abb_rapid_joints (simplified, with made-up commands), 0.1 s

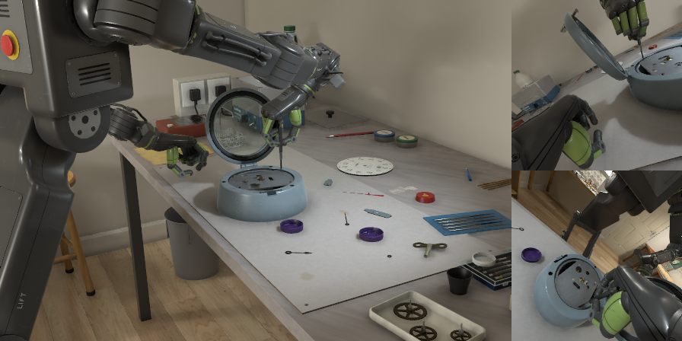R joints 66 13 -63 35 91 -110 -132, 501 -146 118, -5 9 -99, -90 44 9, 0, tips 18 36 107, 19 54 108, 7 45 62, -10 43 55, -22 42 50. L joints 44 43 -92 103 -17 -37 97, 450 78 26, 22 -29 -93, -91 29 -31, 3, tips 17 -34 107, 18 -60 107, 6 -43 74, -10 -40 66, -21 -39 59. Torso joints 471. Base. Camera -620 -997 554, 73 60 -33, 62 -78 -4
T_ROB_R: MoveAbsJ [65.6,12.9,-62.7,35.5,91.4,-109.8,-132.4], v10, fine, tool0;
T_ROB_R: g_MoveTo 0.0;
T_ROB_R: Set_thumb [17.9,36.3,106.5];
T_ROB_R: Set_index [19.1,53.8,108.2];
T_ROB_R: Set_middle [6.8,45.1,62.1];
T_ROB_R: Set_ring [-9.8,43.0,55.3];
T_ROB_R: Set_little [-22.3,42.0,50.3];
T_ROB_L: MoveAbsJ [44.0,43.3,-92.4,103.2,-16.8,-37.0,97.5], v10, fine, tool0;
T_ROB_L: g_MoveTo 2.6;
T_ROB_L: Set_thumb [17.4,-33.9,106.6];
T_ROB_L: Set_index [18.3,-59.6,107.4];
T_ROB_L: Set_middle [6.1,-43.4,74.2];
T_ROB_L: Set_ring [-10.0,-40.2,66.2];
T_ROB_L: Set_little [-21.4,-39.3,59.4];
Set_torso [470.9];
Set_base [0.0,0.0,0.0];

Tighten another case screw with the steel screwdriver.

T_ROB_R: MoveAbsJ [64.3,14.7,-60.9,38.0,92.2,-107.7,-127.7], v100, fine, tool0;
T_ROB_R: Set_thumb [18.9,42.3,104.2];
T_ROB_R: Set_index [20.0,47.1,104.3];
T_ROB_R: Set_middle [6.8,45.2,62.6];
T_ROB_R: Set_ring [-9.9,43.2,55.5];
T_ROB_R: Set_little [-21.8,42.0,50.8];
T_ROB_L: g_MoveTo 2.9;
T_ROB_L: Set_thumb [17.3,-33.7,106.7];
T_ROB_L: Set_index [18.2,-59.8,107.5];
T_ROB_L: Set_middle [6.0,-43.3,73.4];
T_ROB_L: Set_little [-21.1,-39.3,59.5];
Set_base [0.0,0.1,0.0];
